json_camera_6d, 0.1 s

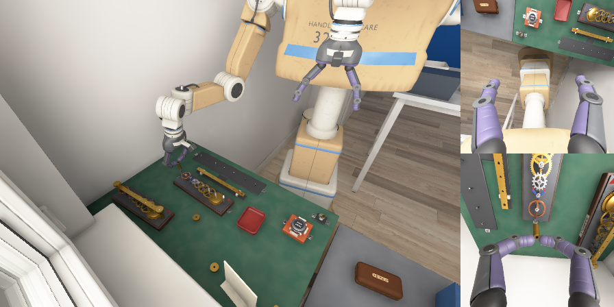R -193 35 780, -10 70 71, -57 54 -61, 5, tips 0 -12 130, 0 10 131. L 249 -138 557, 3 77 64, -92 -23 31, 126, tips 0 75 146, 0 -74 147. Base. Camera 1448, -2 -77 -64
{"right": {"position": [-0.193, 0.035, 0.780], "rotation": [0.814, 0.467, -0.345, -0.572, 0.543, -0.615], "gripper": 0.005, "thumb": [0.000, -0.012, 0.130], "index": [0.000, 0.010, 0.131]}, "left": {"position": [0.249, -0.138, 0.557], "rotation": [-0.385, 0.600, -0.702, -0.923, -0.229, 0.310], "gripper": 0.126, "thumb": [0.000, 0.075, 0.146], "index": [0.000, -0.074, 0.147]}, "base": [0.000, 0.000, 0.000]}

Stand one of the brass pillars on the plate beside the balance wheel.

{"right": {"position": [-0.193, 0.037, 0.782], "rotation": [0.814, 0.467, -0.345, -0.572, 0.543, -0.615], "gripper": 0.000, "thumb": [0.000, -0.010, 0.128], "index": [0.000, 0.006, 0.129]}, "left": {"position": [0.249, -0.138, 0.557], "rotation": [-0.385, 0.600, -0.702, -0.923, -0.228, 0.311], "gripper": 0.126, "thumb": [0.000, 0.075, 0.146], "index": [0.000, -0.074, 0.147]}, "base": [0.000, 0.000, 0.000]}
